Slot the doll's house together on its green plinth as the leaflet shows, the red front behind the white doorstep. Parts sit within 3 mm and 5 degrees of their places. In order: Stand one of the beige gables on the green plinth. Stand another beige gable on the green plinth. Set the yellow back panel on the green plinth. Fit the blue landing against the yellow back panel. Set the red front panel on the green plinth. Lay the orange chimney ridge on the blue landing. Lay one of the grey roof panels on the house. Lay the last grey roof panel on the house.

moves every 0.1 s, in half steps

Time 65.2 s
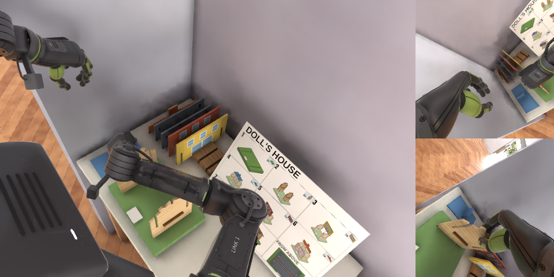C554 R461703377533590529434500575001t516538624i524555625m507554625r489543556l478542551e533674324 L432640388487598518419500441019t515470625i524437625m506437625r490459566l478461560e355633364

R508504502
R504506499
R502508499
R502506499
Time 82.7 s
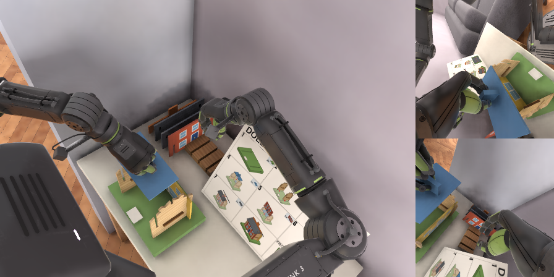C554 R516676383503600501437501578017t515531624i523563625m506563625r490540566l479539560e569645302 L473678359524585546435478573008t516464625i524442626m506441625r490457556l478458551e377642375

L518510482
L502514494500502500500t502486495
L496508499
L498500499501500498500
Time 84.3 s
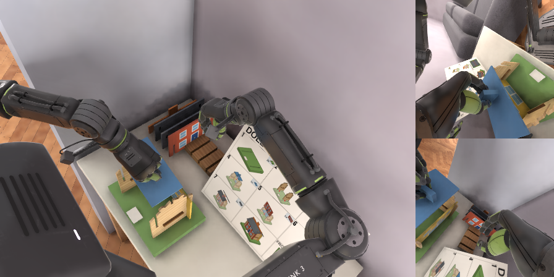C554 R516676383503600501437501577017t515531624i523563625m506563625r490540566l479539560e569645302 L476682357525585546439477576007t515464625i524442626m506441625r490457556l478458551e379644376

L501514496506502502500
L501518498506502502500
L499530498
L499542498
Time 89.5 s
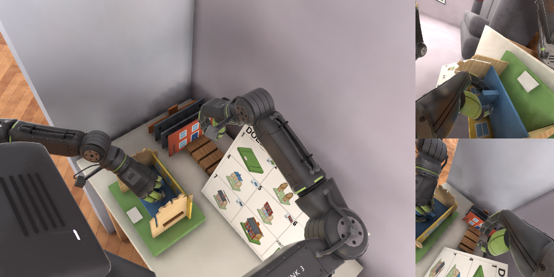C554 R516676383503600501437501577017t515531624i523563625m506563625r490540566l479539560e569645302 L476717359541586530437503577030t515476624i524431626m506431626r490460561l478460555e369666368

R483526535 L499468498r500500502
R467550565 L500444500r500500502e497470510
R459560579 L501432502r500500502l500500501e496464511
R458562581 L500430500r500500502e499466510
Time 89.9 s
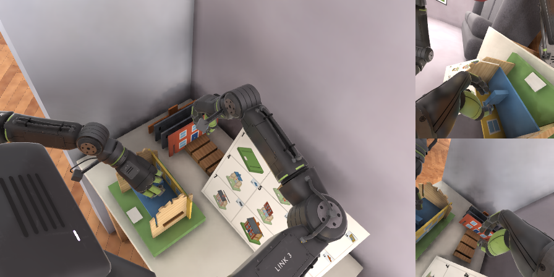C554 R510686395503600501437501577017t515531624i523563625m506563625r490540566l479539560e561649312 L476706360541586530437503577030t515476624i524431626m506431626r490460564l478460558e368661369

R459560579502500501500 L501430498r500500502
R460558578 L501430496l501501501
R462558568502500501500 L501430498498498499500
R470556558 L500426500498496499500t500496500i500506500m500506500l501501501
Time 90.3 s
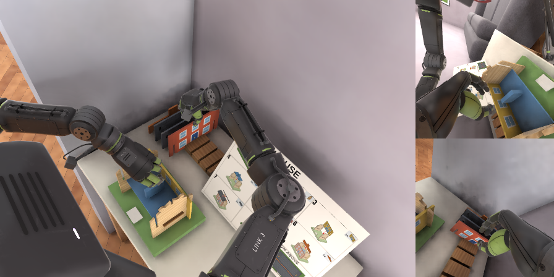C554 R502699412503600501436501577017t515531624i523563625m506563625r490540566l479539560e545654325 L476692360541586530436504577030t515476624i524431626m506431626r490460566l479460559e368654371

R480550538 L498416506495488503500
R491540516 L495406511491480508500t500496500
R499522504 L493398515488472511500t500499500e510438509
Re495502503 L492392519486466512500t500496499i500503499m500503499r500500499l500500499e510430507
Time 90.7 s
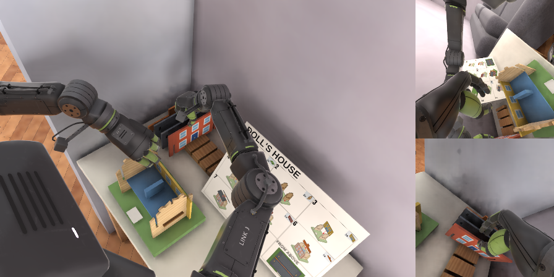C554 R499708418503600501436501577017t515531624i523563625m506563625r490540566l479539560e537658328 L474672362532590530426504567020t515472624i524437626m506436626r490460566l479461559e369644372

L489390522486464512500t500498500i500500499m501500500r500499500l500500501e513434504
L489390522486464512500t500497499i500502499m500502499l500500501e516436503
L489388522485464514500t500493498i499503499m500503498r500499498l500500498e523430501
L489390522485466514500t501490497i499505499m500505498r500500497l501500497e528430498
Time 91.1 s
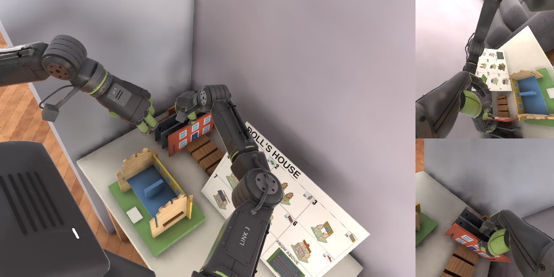C554 R499708418503600502437501577017t515531624i523563625m506563625r490540566l479539560e537658328 L471648367515595526410502544013t515467623i523439624m506439624r490459565l479461559e373628373

L493394523485464514500r500500497e533432495
L501396525485462514500t499506503i501496502m500496502r500500502l500500502e542430494
L519408527485460516500t499509503r500500502l500500502e561430493
L539416531482456518500r500500502e580428491
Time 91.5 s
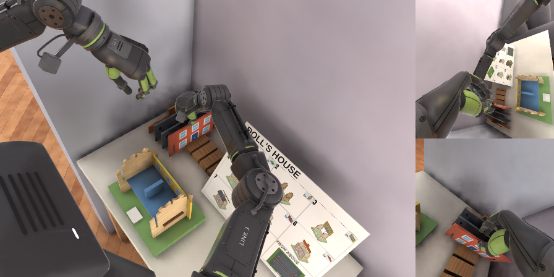C554 R499708418503600502437501577017t515531624i523563625m506563625r490540566l479539560e538658328 L470626373498599516401495516014t515467624i524438625m506438625r490459565l479461559e382613371

L551432532482454518500r500500501l500500501e590434488
L546444533482452518500e585442482
L511458533482450518500
L473470527483448516500
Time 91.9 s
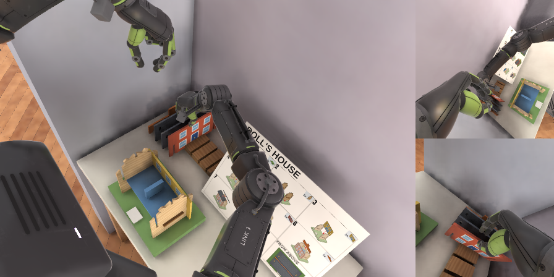C554 R500708418503600502437501577017t515531624i523563625m506563625r490540566l479539560e538658328 L478613380482598497404481481017t515469624i524437626m506437625r490459566l479461560e398600368

L452482521487448509500
L453490517491448501500
R499498498 L471498514495444494500
L491502508499442489500e467492490
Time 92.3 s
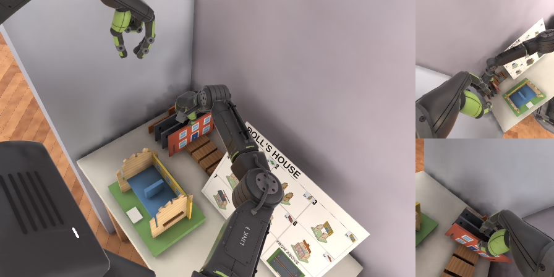C554 R499708418503600502437501577017t515531624i523563625m506563625r490540566l479539560e538658328 L469611384485597481419477445018t515470624i524437626m506437625r490459566l479461560e393598366

L503502505502440488500e471488487
L501502504502440486500
L499504504502442486500
L497504503502440488500
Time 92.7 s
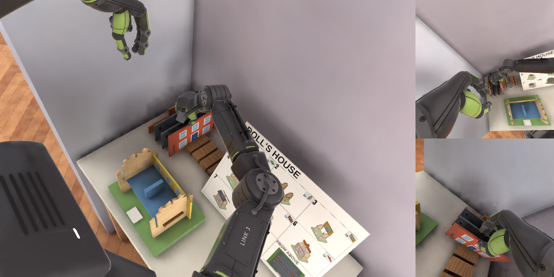C554 R499708418503600502437501577017t515531624i523563625m506563625r490540566l479539560e538658328 L470612385504598480450485415018t515470624i524437626m506437625r490459566l479461560e386596363

L496504501502440488500
L496506501502440486500e490484484
L495510503502440486500
L491514508502442488500
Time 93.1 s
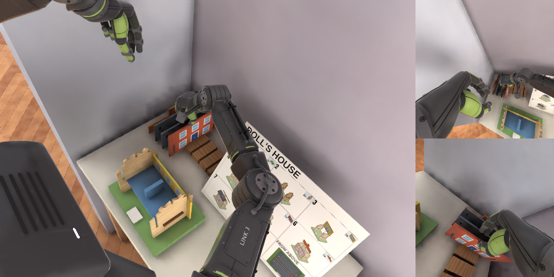C554 R499708418503600502437501577017t515531624i523563625m506563625r490540566l479539560e538658328 L469614387522597488492489401018t515470624i524437626m506437625r490459566l479461560e384593360

L486528519500442487500
L482540530500444487500
L476554543502444488500e496510507
L473564548502444488500e495514509
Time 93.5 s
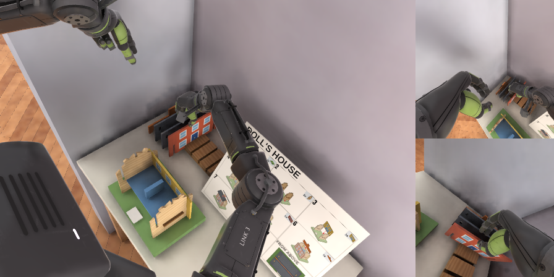C554 R499708418503600502437501577017t515531624i523563625m506563625r490540566l479539560e537658328 L465623395534594501533489406018t515470624i524437626m506437625r490459566l479461560e383594361

L470566549502446488500e500520515
L473562546501450490500e505520516
L485536527502470494500
L496510507501490498500
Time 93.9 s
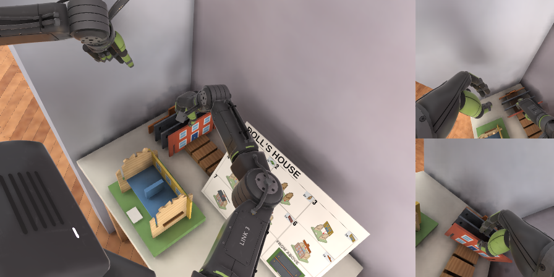C554 R499708418503600502437501577017t515531624i523563625m506563625r490540566l479539560e538658328 L460635405539591514562485423018t515470624i524437626m506437625r490459566l479461560e382597363

hold
L502496494
hold
hold
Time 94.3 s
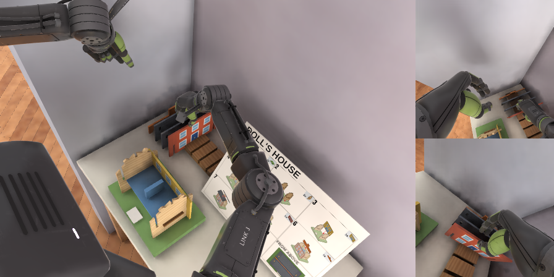C554 R499708418503600502437501577017t515531624i523563625m506563625r490540566l479539560e538658328 L460635405539591514562485423018t515470624i524437626m506437625r490459566l479461560e382597363

hold
hold
hold
R501496496
L502496494
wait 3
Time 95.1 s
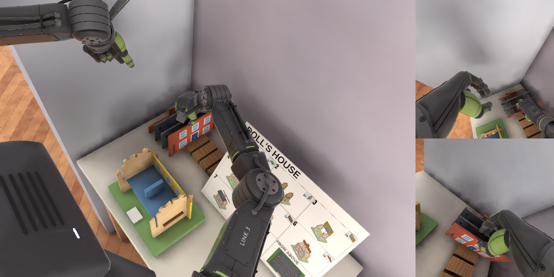C554 R499708418503600502437501577017t515531624i523563625m506563625r490540566l479539560e538658328 L460635405539591514562485423018t515470624i524437626m506437625r490459566l479461560e383597363

R503502497
R505512497500502500500
R505530497
R501544496t500504500i500496500m500496500
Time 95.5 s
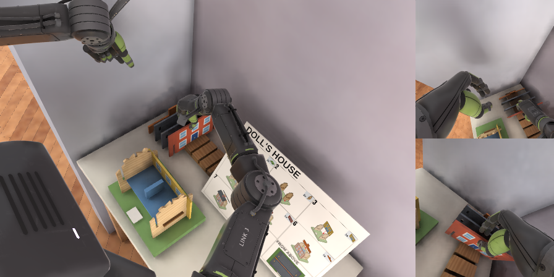C554 R500713418503600501437501578017t515531624i523562625m506563625r490540566l479539560e537660328 L460635405539591514562485423018t515470624i524437626m506437625r490459566l479461560e383597363

R501534498
R501516498t500504500i500496500m500496500
Rt500504500i500496500m500496500
R499500496i500496500m500496500 L501498496
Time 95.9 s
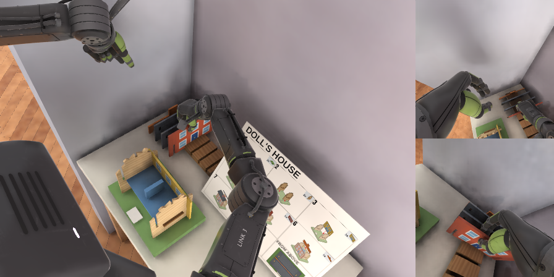C554 R500717418503600501437501578006t515536624i523557625m506558625r490540566l479539560e536662328 L460635405539591514562485423018t515470624i524437626m506437625r490459566l479461560e383597363

Rt500504500i500496500m500496500
Rt500502500i500495500m500496500
Rt500499500i500501500m500498500
R501496498t500505498i500498499m500499499r500500499l500500499 L501498498
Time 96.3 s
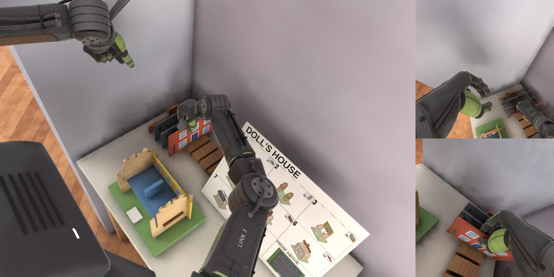C554 R500717418503600502437501578004t515536625i524555626m506555625r490540566l479539560e536662328 L461635405539591514562485423018t515470624i524437626m506437625r490459566l479461560e383597363

R501488498t501511496i499496498m500498498r500500497l500500497
R501478498t501514495i499494497m500496497l501500497
R501472496r500500497
R499472496t501512496i499494498m500495498r500500497l501501498
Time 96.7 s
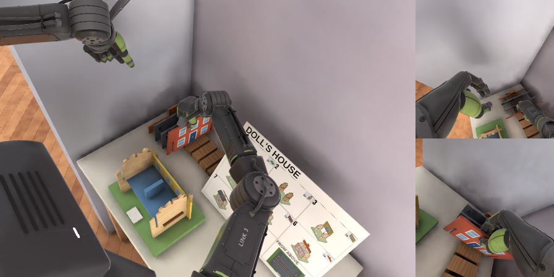C554 R500713418503600501437501578001t515538624i524555625m506555624r490540563l479539557e537661328 L461635405539591514562485423018t515470624i524437626m506437625r490459566l479461560e383597363

R501468496r500500497l501500498
R501466496r500500497l500500498
R501476496r500500497l500500498
hold
